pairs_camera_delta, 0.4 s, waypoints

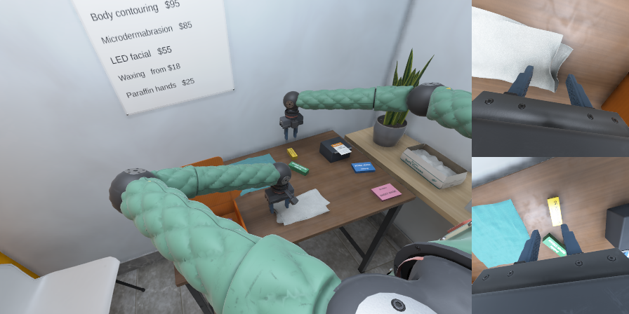R 296 -113 1207, 11 77 63, 96 -24 12, 39. L 189 221 971, 12 76 64, -95 28 -16, 61. Base. Camera 856, -12 -76 -64

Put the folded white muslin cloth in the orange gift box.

R: position x=+0 y=+0 z=+0 | L: position x=+2 y=+13 z=+8 rotation rx=+0.1 ry=+0.6 rz=+0.0 grip=-12 | base forward=+0 left=+0 turn_left=+0.0
